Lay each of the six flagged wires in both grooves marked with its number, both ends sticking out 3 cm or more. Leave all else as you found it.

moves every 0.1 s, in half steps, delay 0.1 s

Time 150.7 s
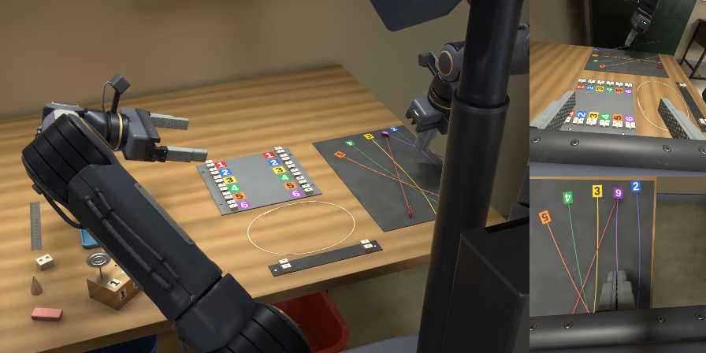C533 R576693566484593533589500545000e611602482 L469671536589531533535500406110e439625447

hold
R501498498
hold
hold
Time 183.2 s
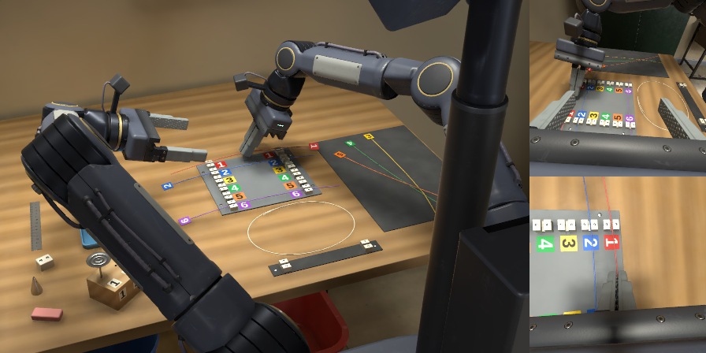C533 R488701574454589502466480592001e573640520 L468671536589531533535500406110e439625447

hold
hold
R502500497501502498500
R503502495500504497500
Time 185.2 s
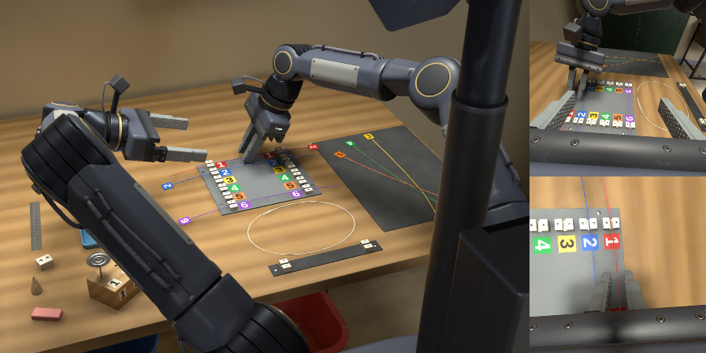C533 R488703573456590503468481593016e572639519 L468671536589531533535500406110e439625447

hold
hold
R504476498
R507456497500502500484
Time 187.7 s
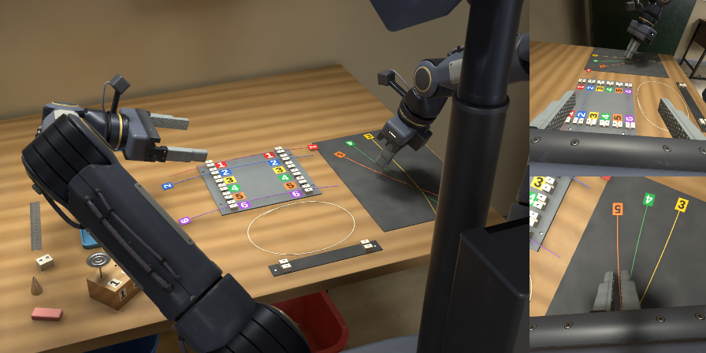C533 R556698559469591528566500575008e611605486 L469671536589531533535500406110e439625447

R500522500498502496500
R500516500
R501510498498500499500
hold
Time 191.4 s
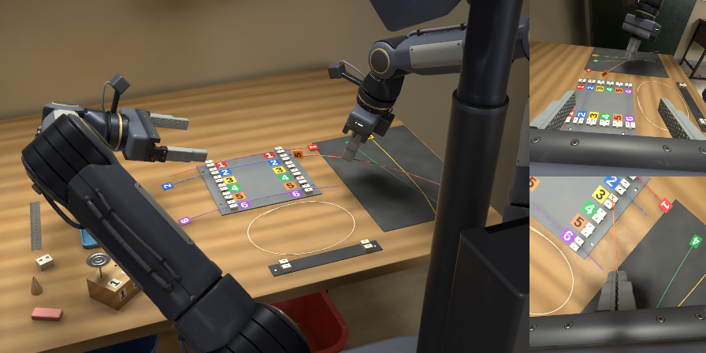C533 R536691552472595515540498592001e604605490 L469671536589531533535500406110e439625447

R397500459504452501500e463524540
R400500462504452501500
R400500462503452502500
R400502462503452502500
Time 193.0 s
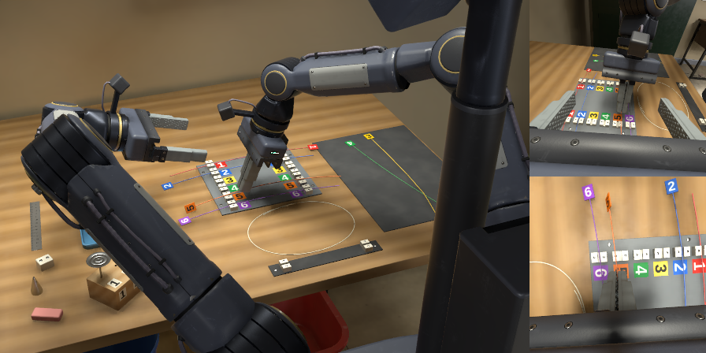C533 R488700539466594495465493593001e577623510 L468671536589531533535500406110e439625447

R502498501
hold
hold
hold
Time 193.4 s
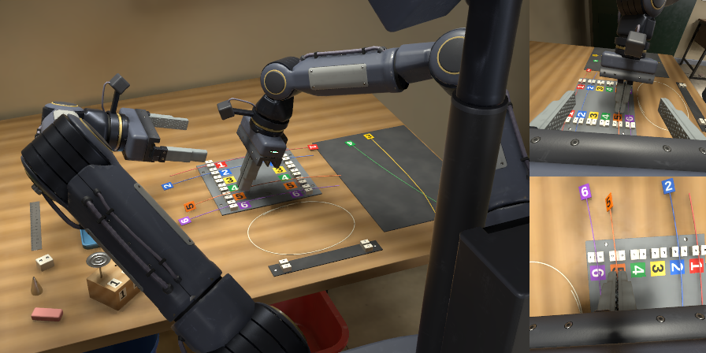C533 R488700540466594495465493593001e576624510 L468671536589531533535500406110e439625447

hold
R500500500503508492500
R500500500506514485500
hold
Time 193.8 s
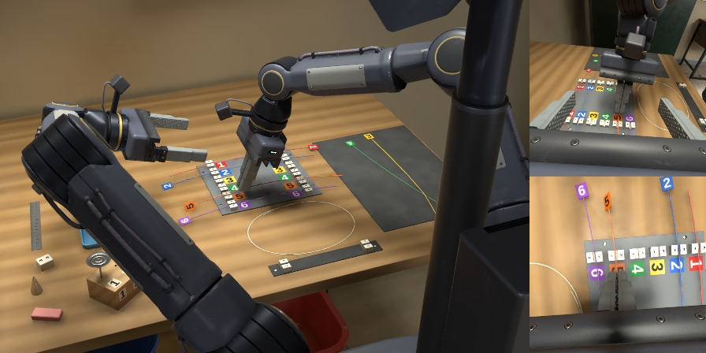C533 R488700541470595497468492594001e575623510 L469671536589531533535500406110e439625447

R502498501502504497500
hold
hold
hold
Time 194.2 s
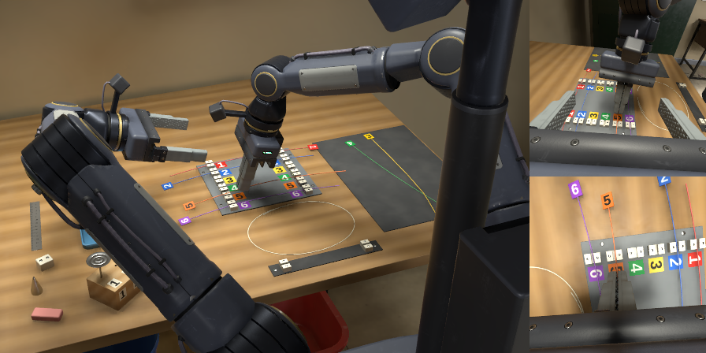C533 R488700541473596500471492595001e572622508 L468671536589531533535500406110e439625447

hold
hold
R503498495502506494500
R502498494504510488500
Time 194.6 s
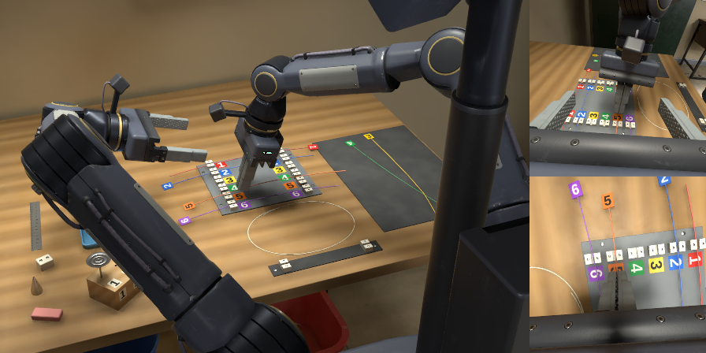C533 R488700541473596500471492595001e572622508 L468671536589531533535500406110e439625447

R502498494502508490500
hold
hold
hold
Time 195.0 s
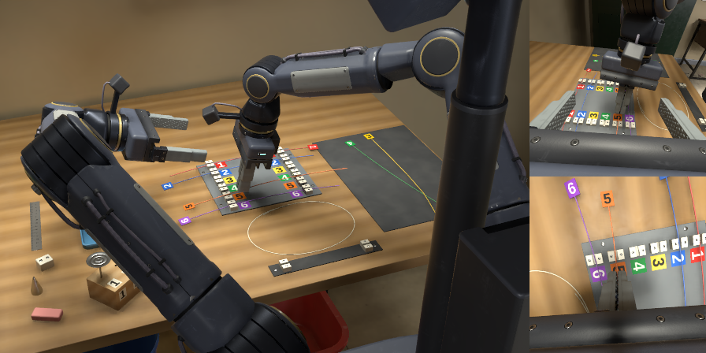C533 R488700540479598502475492597001e569621506 L468671536589531533535500406110e439625447

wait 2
R500500503492484521500
R500502507488470538500
R504500508492478529500
R500498500498492510500
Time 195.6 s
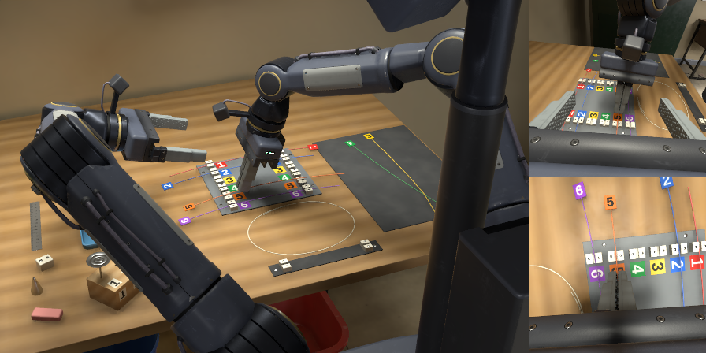C533 R488701541466594495466493594001e576624511 L468671536589531533535500406110e439625447

hold
hold
hold
hold
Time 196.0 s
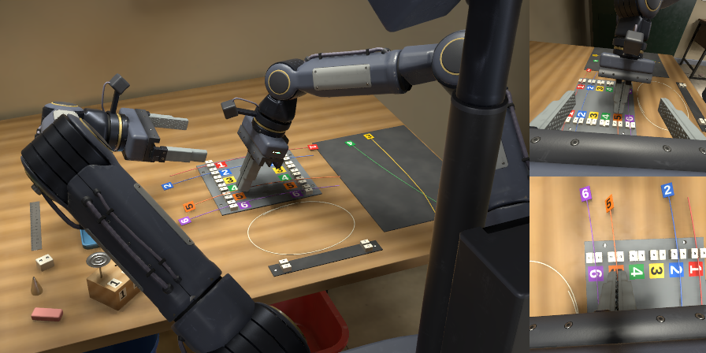C533 R488700541462592492463492593001e578625512 L468671536589531533535500406110e439625447

R503498500
hold
R503498500
hold
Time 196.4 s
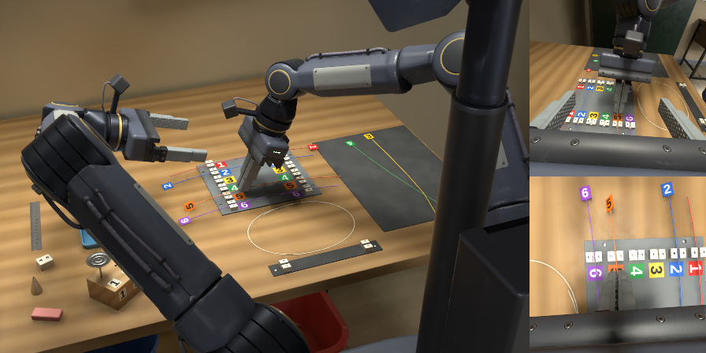C533 R488700541462592492463492593001e578625512 L468671536589531533535500406110e439625447

hold
hold
R501500498502500494500
R502500497505502489500
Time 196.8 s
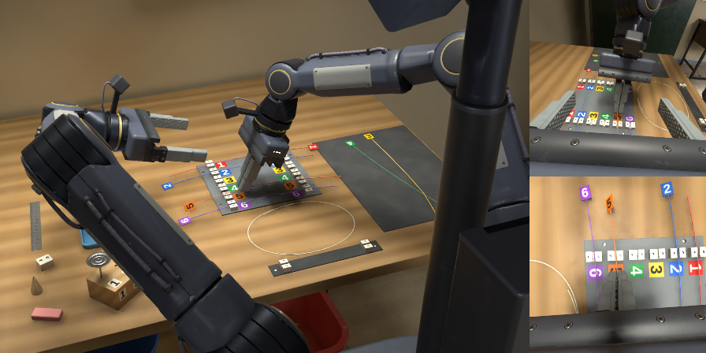C533 R488700541462592492463492593001e578625512 L468671536589531533535500406110e439625447

hold
hold
hold
hold
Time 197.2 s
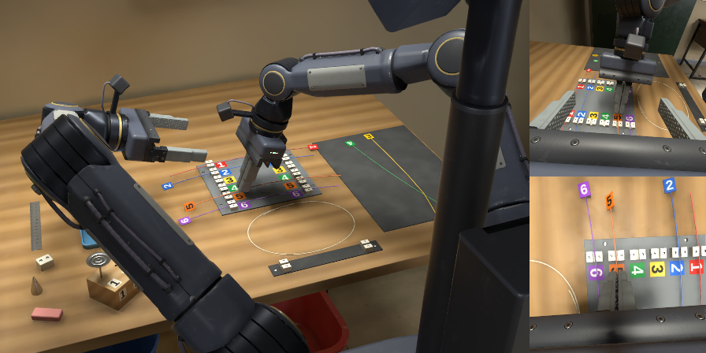C533 R488701541467594495464492593001e576624511 L468671536589531533535500406110e439625447

hold
hold
hold
R502498501500502500500
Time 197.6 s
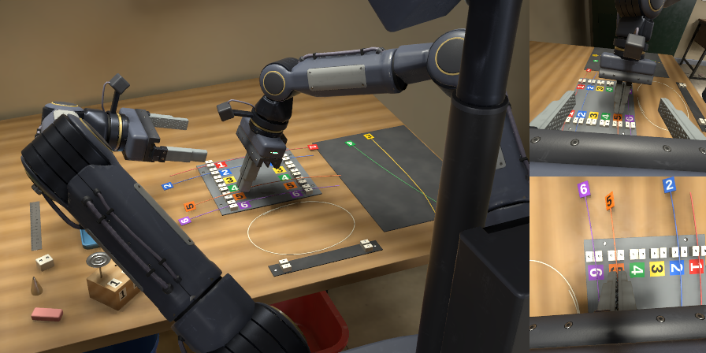C533 R488701541467594495464492593001e576624511 L468671536589531533535500406110e439625447

hold
R501502498499500502500
R501506498498500503500
R501510498498500506500
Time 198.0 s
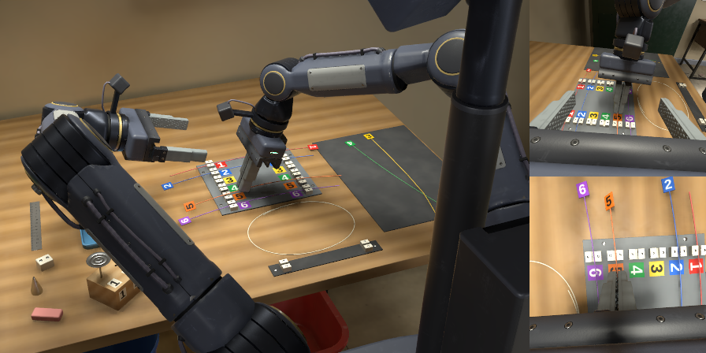C533 R488701541466594495464493593001e576624511 L468671536589531533535500406110e439625447

R501510498498500506500
hold
hold
hold
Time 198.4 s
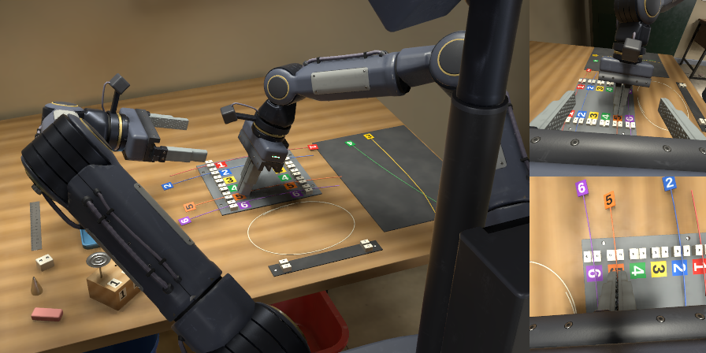C533 R488703541464593493464493593001e577625512 L468671536589531533535500406110e439625447

hold
hold
R503498500500500500515
hold
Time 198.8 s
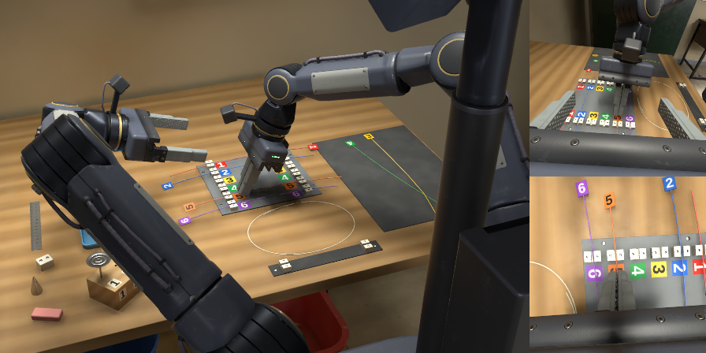C533 R488703541464593493464493593001e577625512 L468671536589531533535500406110e439625447

hold
R501500498
hold
hold
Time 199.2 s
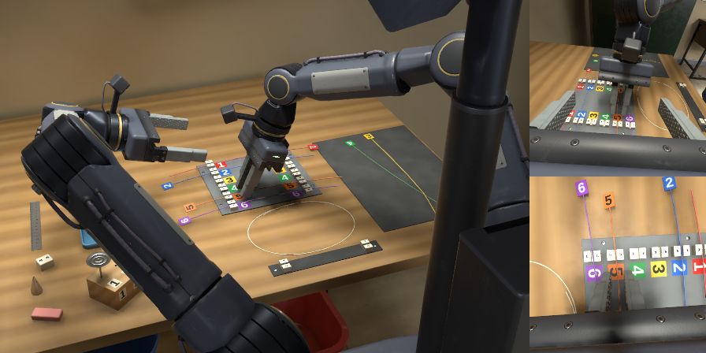C533 R488703541464593493464493593016e577625512 L468671536589531533535500406110e439625447

hold
R501476498502500501493
R506454499500502500500
R518450503499510502500
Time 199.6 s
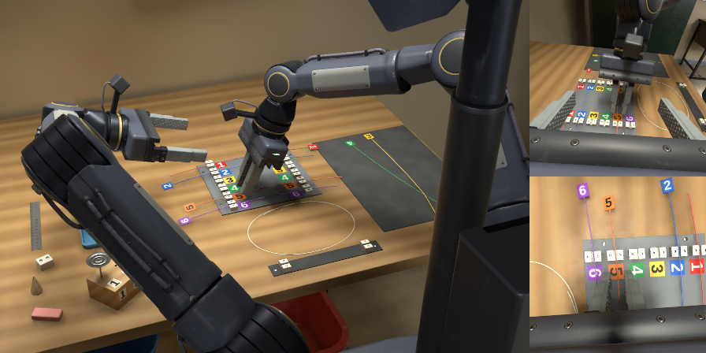C533 R488700541463593494465492593016e577625511 L468671536589531533535500406110e439625447

R533458508499518502500
R559468517499532502500
R580478522497546500500
R598488524496556502500
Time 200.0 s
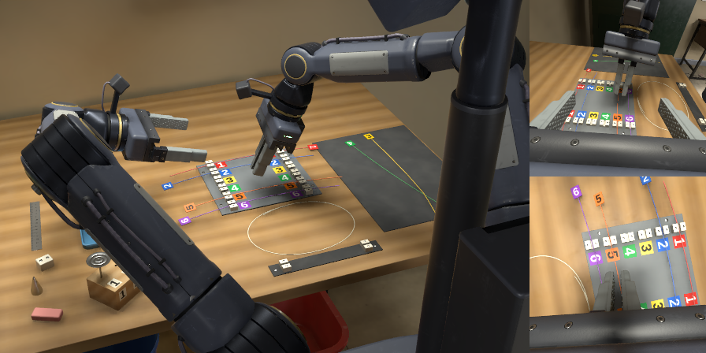C533 R497692544462592500483493598008e584619507 L468671536589531533535500406110e439625447

R601494527498558503500
R607496528498562503500
R605498527498560503500
R607500528498560503500
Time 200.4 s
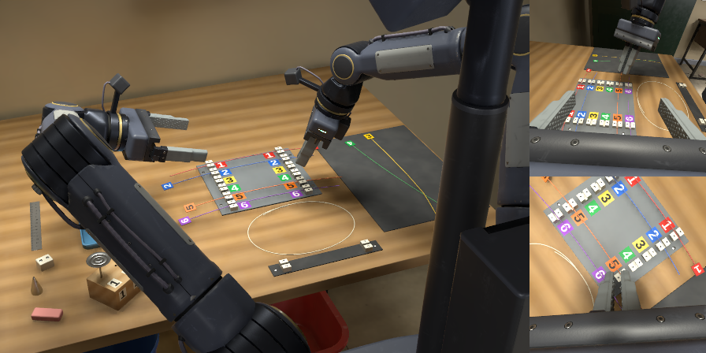C533 R519691550463592515526495596008e597609497 L469671536589531533535500406110e439625447

R608500527498562503500
R608498527498562503500
R610500528499562504500
R608506527500560503500
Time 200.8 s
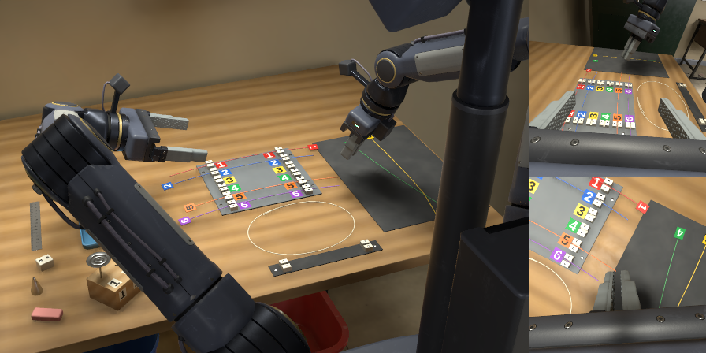C533 R542691557470591529567498574008e604603487 L469671536589531533535500406110e439625447

R600512524500556503500
R586520521500548503500
R570526515499538502500
R549524510500526500500
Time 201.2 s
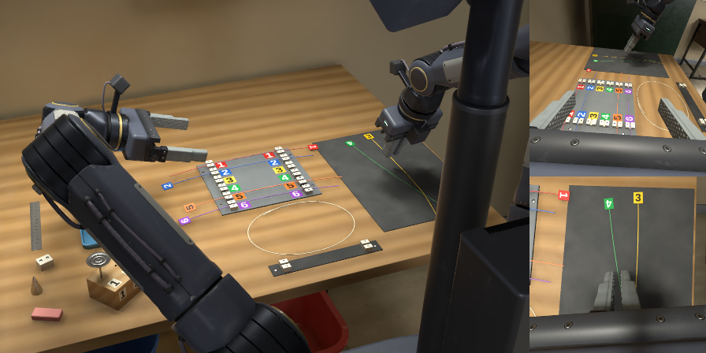C533 R562695562481590538590500543008e607601481 L469671536589531533535500406110e439625447

R528518505500516500500
R513508502501508498500
hold
hold
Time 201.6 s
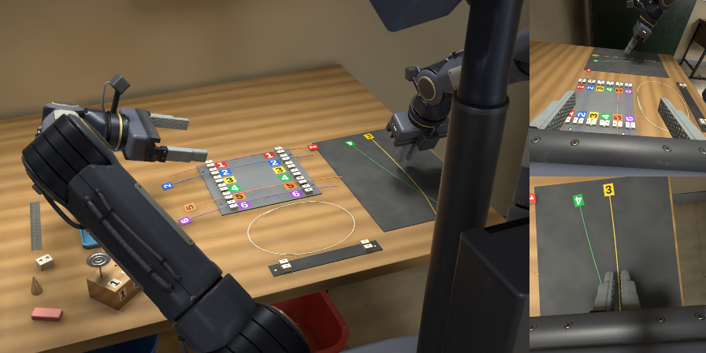C533 R567698563486590540594500533008e607601482 L469671536589531533535500406110e439625447

hold
hold
hold
R498498499
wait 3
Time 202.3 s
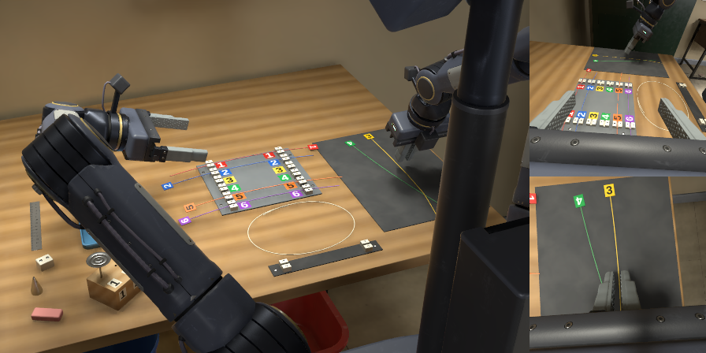C533 R567698563486590540594500534008e606601482 L469671536589531533535500406110e439625447

R501500498500500500492
hold
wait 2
R501498498502500501509
hold
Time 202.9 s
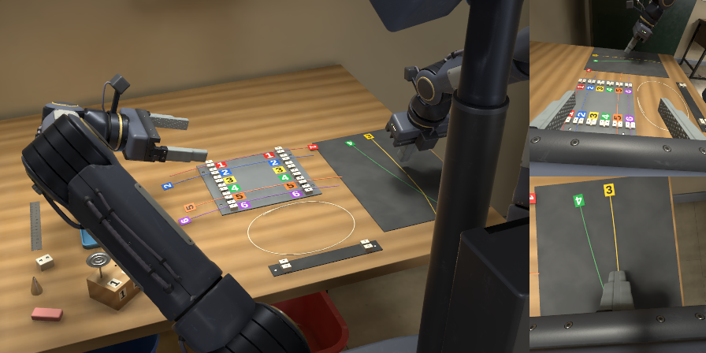C533 R567698563486590540594500534000e606601482 L469671536589531533535500406110e439625447

hold
hold
hold
hold
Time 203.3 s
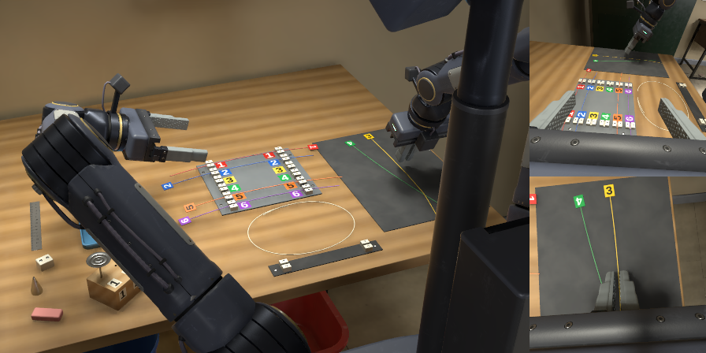C533 R567698563485590541594500534008e606601482 L469671536589531533535500406110e439625447

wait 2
R500510497497502500500
R501520498494502498500
R501526498494502498500
R501524498494500498500
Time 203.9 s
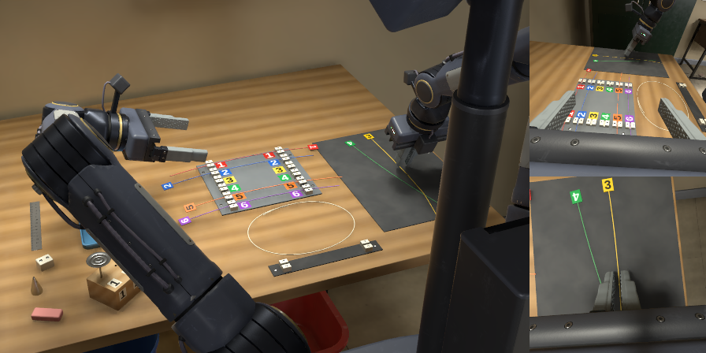C533 R567701563487591538595500533008e606602483 L469671536589531533535500406110e439625447

R501516498
R500508500
hold
R501502498
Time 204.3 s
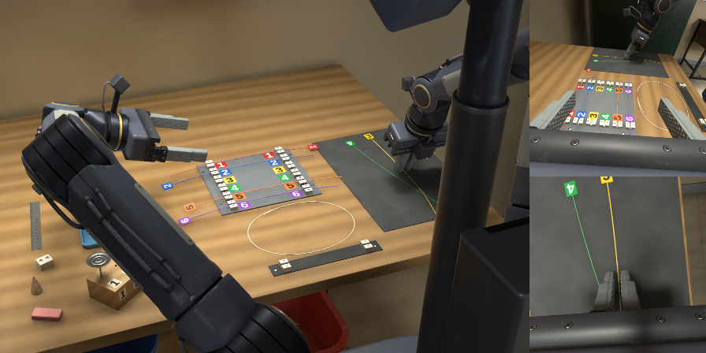C533 R567704563487592536594500533008e605603486 L469671536589531533535500406110e439625447

R501502498500500500497
hold
hold
hold
hold
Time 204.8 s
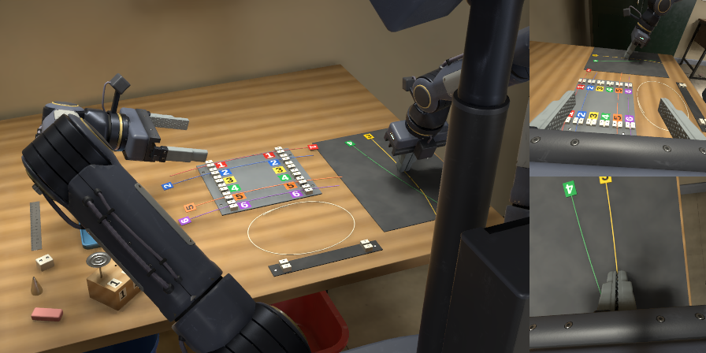C533 R567704563487592537595500533001e605603486 L469671536589531533535500406110e439625447

hold
R498494499
R498484499
R498470499
R500462497497500500500
R501460498496500499500
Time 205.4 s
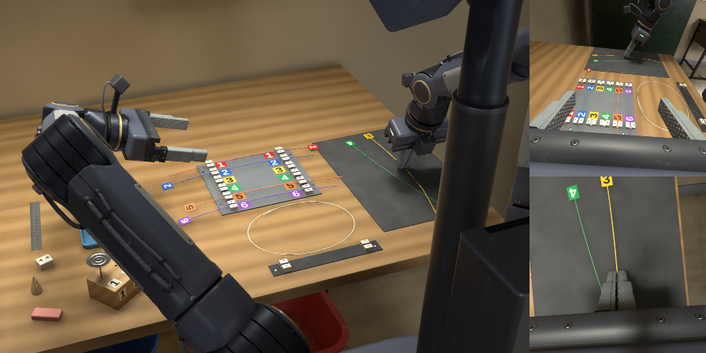C533 R567701563487592536595500533001e605602485 L469671536589531533535500406110e439625447

R503464500494500498500
R501478498
hold
hold
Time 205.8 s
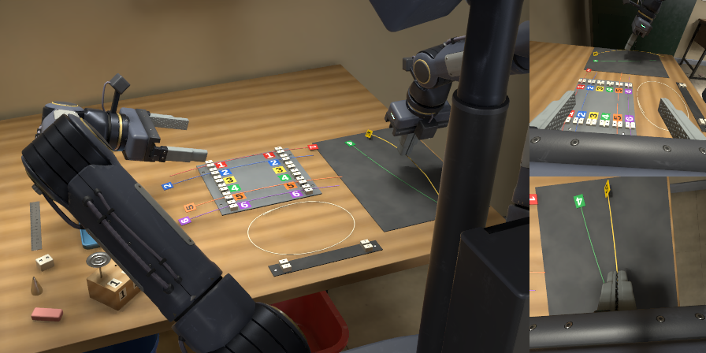C533 R567694563488594533595501533001e606601483 L469671536589531533535500406110e439625447

hold
R501498498
hold
hold
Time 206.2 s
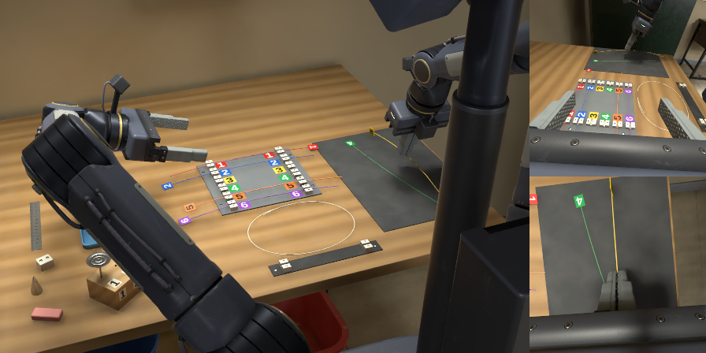C533 R567694563488594533595501533001e606601483 L469671536589531533535500406110e439625447

hold
hold
hold
R488496496501494498500
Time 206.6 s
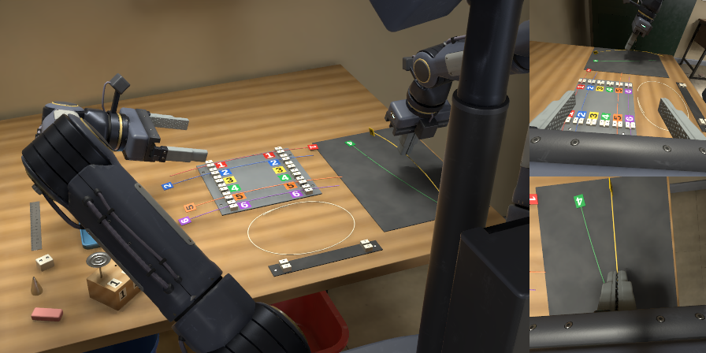C533 R567694563488594533595501533001e606601483 L469671536589531533535500406110e439625447

R470492494501484498500
R445492491501468498500
R425494489502458497500
R413494488504452498500e489512529
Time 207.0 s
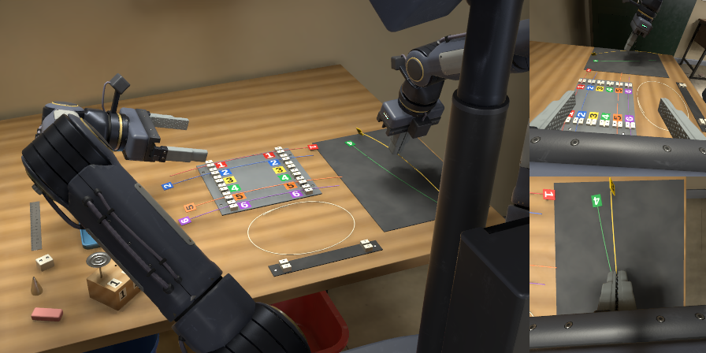C533 R561693562485594532590499544001e605602484 L469671536589531533535500406110e439625447

R408496485504448498500e487516532
R408498485504446498500e483518535
R409498483504448498500
R408496485506446499500
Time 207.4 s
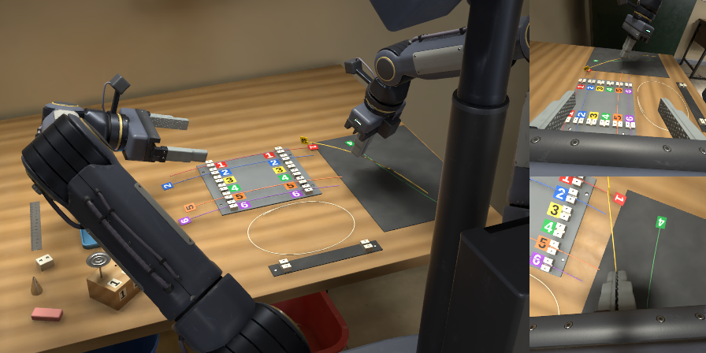C533 R544693560477593528571496571001e602605490 L469671536589531533535500406110e439625447

R408498485506446499500
R408500485506446499500
R411500484506448499500
R409500483504448501500
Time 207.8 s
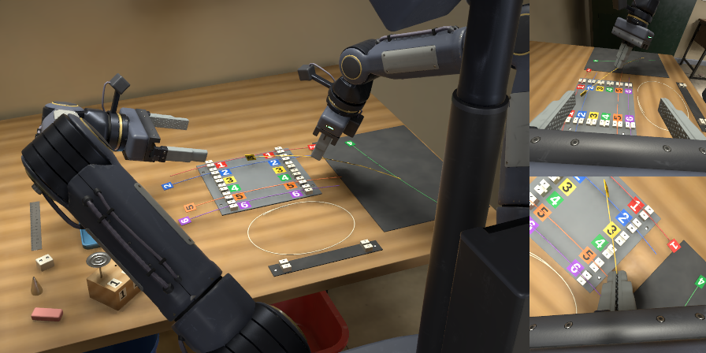C533 R522692556468593519533492594001e596609497 L469671536589531533535500406110e439625447

R409500483504448501500
R414502484504448501500
R418504484505450503500
R430510485505458503500
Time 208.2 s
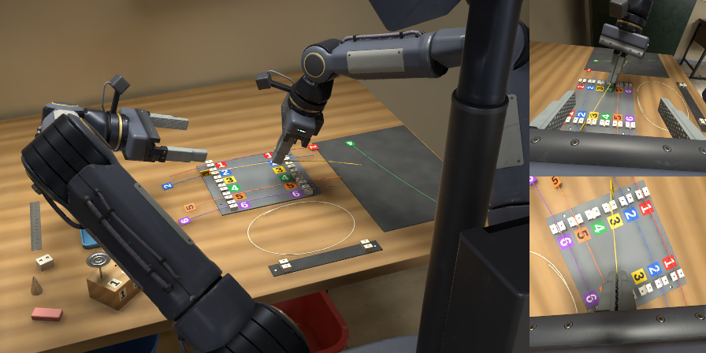C533 R504693553463593509499489599001e587617506 L468671536589531533535500406110e439625447

R446512489503468502500
R464514492502478501500
R482516497502488501500
R492516504
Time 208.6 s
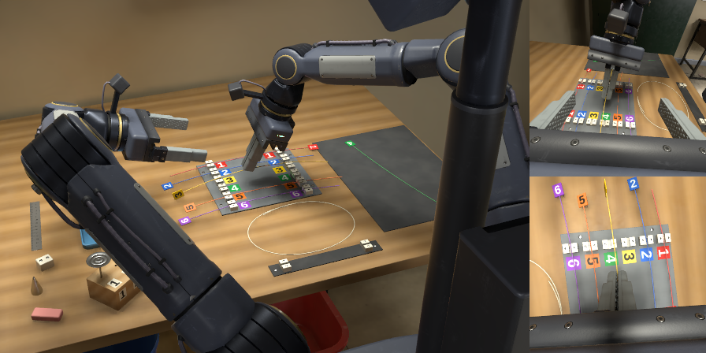C533 R490696551461592500469487594001e579624511 L468671536589531533535500406110e439625447

R495514514500498500500
R495512521
R494508523500498500500
R495504518
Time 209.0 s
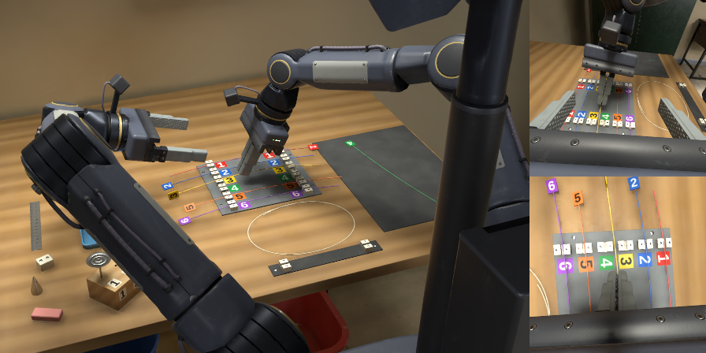C533 R488699553461592499466487593001e576628514 L468671536589531533535500406110e439625447

R496500512
R498500506
hold
hold
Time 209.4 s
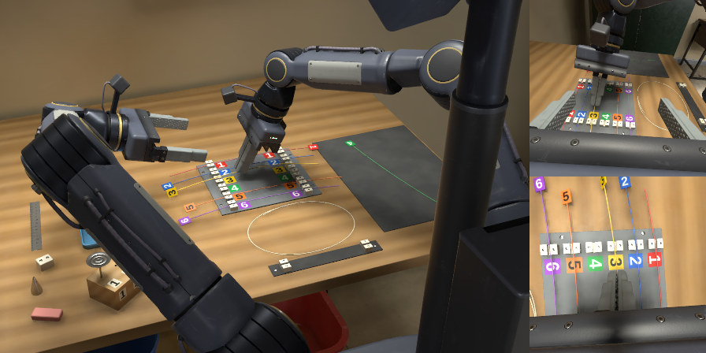C533 R486700556461592499466487593001e574631515 L468671536589531533535500406110e439625447

hold
hold
hold
R504498498
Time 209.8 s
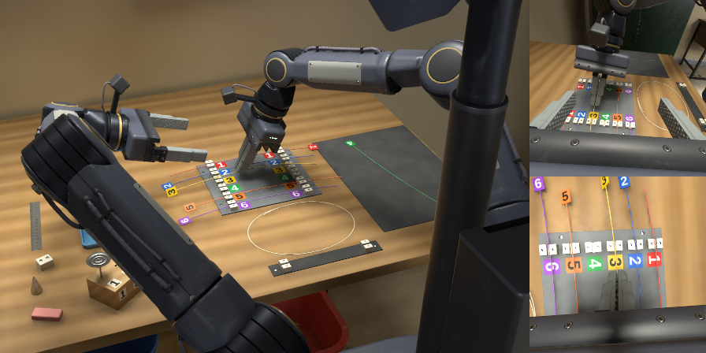C533 R486700556461592499466487593001e574631515 L468671536589531533535500406110e439625447

hold
hold
hold
R500500503501498498500
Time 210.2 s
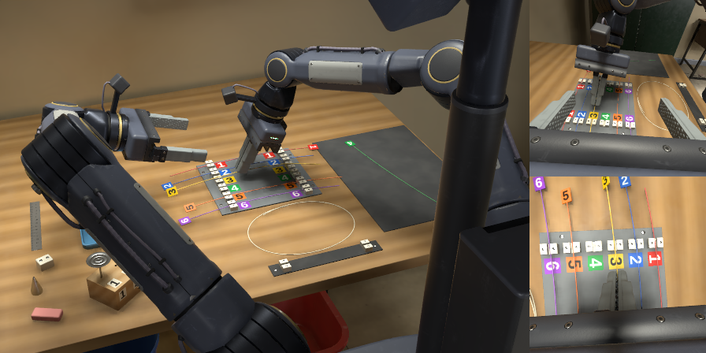C533 R487700556461592499466487593001e575630515 L468671536589531533535500406110e439625447

hold
R500500500501498498500
hold
hold
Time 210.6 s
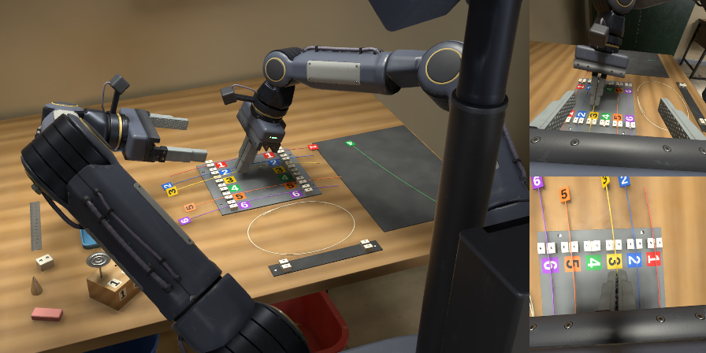C533 R487700557462592499465486593001e574631515 L468671536589531533535500406110e439625447

R503500500
hold
hold
R501498498
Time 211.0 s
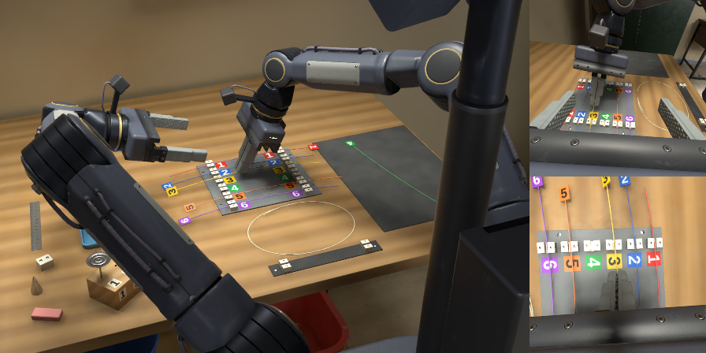C533 R487700557462592499464486592001e574631515 L468671536589531533535500406110e439625447

hold
hold
hold
R501500498
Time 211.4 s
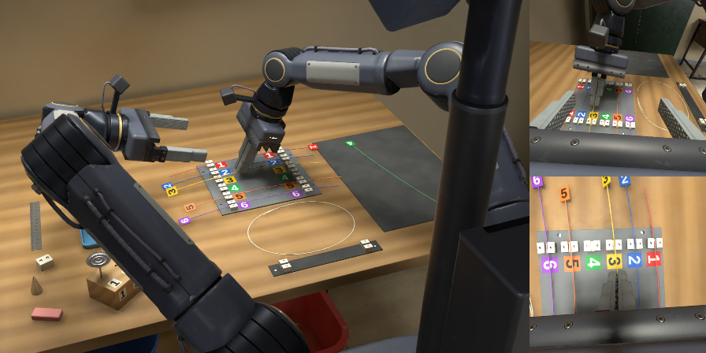C533 R487700557462592499464486592001e574631515 L468671536589531533535500406110e439625447

R501504498
R501506498501500498500
R503508500
R501508498500500500500
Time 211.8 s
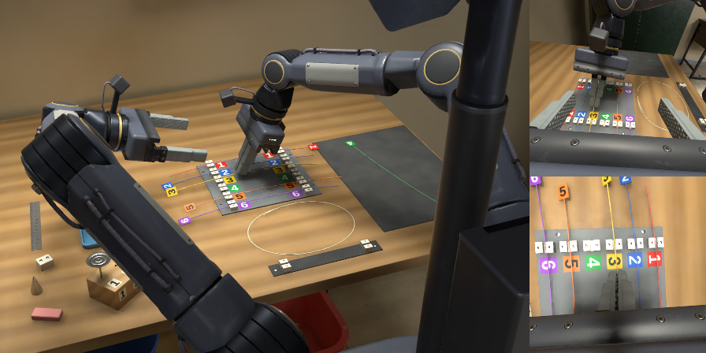C533 R486701557463593499464486592001e573631515 L468671536589531533535500406110e439625447

R503506500
R501502498
hold
hold
